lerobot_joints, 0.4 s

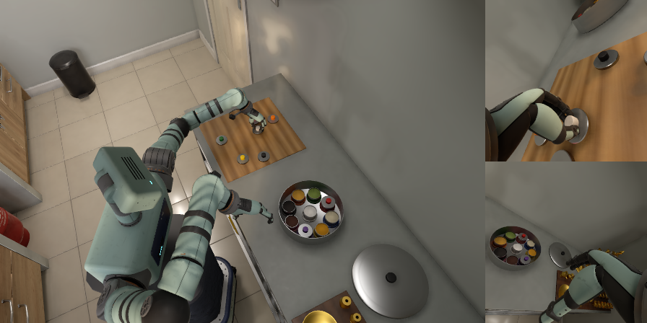R joints 143 46 -88 109 -110 97 -117, 404 22 367, 0 0 -100, 100 0 0, 81, tips 13 -10 103, 18 89 104, 3 90 105. L joints -5 60 34 78 107 -85 -17, 368 636 33, 0 0 -100, -98 21 0, 14, tips 13 -24 104, 18 -52 105, 3 -50 106. Torso joints 228. Base. Camera 489 -365 1232, -12 55 -82, 99 8 -9
{"right_j1.pos": 143.4, "right_j2.pos": 45.8, "right_j3.pos": -88.3, "right_j4.pos": 108.6, "right_j5.pos": -110.1, "right_j6.pos": 97.2, "right_j7.pos": -117.3, "right_grip.pos": 100, "right_thumb_x.pos": 12.6, "right_thumb_y.pos": -10.3, "right_thumb_z.pos": 103.3, "right_index_x.pos": 17.8, "right_index_y.pos": 89.0, "right_index_z.pos": 104.3, "right_middle_x.pos": 3.4, "right_middle_y.pos": 89.6, "right_middle_z.pos": 105.3, "left_j1.pos": -5.2, "left_j2.pos": 60.4, "left_j3.pos": 33.5, "left_j4.pos": 78.2, "left_j5.pos": 106.7, "left_j6.pos": -85.4, "left_j7.pos": -17.4, "left_grip.pos": 18, "left_thumb_x.pos": 13.2, "left_thumb_y.pos": -24.4, "left_thumb_z.pos": 104.1, "left_index_x.pos": 17.9, "left_index_y.pos": -51.8, "left_index_z.pos": 104.7, "left_middle_x.pos": 3.4, "left_middle_y.pos": -50.5, "left_middle_z.pos": 105.5, "t1.pos": 228.5, "forward.pos": 0.0, "left.pos": 0.0, "turn_left.pos": 0.0}

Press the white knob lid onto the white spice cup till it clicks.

{"right_j1.pos": 143.6, "right_j2.pos": 46.0, "right_j3.pos": -88.2, "right_j4.pos": 108.5, "right_j5.pos": -110.0, "right_j6.pos": 97.3, "right_j7.pos": -117.5, "right_grip.pos": 100, "right_thumb_x.pos": 12.6, "right_thumb_y.pos": -10.3, "right_thumb_z.pos": 103.3, "right_index_x.pos": 17.8, "right_index_y.pos": 89.0, "right_index_z.pos": 104.3, "right_middle_x.pos": 3.4, "right_middle_y.pos": 89.6, "right_middle_z.pos": 105.3, "left_j1.pos": -7.4, "left_j2.pos": 66.9, "left_j3.pos": 35.7, "left_j4.pos": 86.4, "left_j5.pos": 110.9, "left_j6.pos": -88.8, "left_j7.pos": -5.4, "left_grip.pos": 0, "left_thumb_x.pos": 13.3, "left_thumb_y.pos": -32.7, "left_thumb_z.pos": 101.9, "left_index_x.pos": 17.4, "left_index_y.pos": -46.9, "left_index_z.pos": 103.0, "left_middle_x.pos": 3.7, "left_middle_y.pos": -46.5, "left_middle_z.pos": 104.1, "t1.pos": 227.5, "forward.pos": 0.0, "left.pos": 0.2, "turn_left.pos": 0.0}
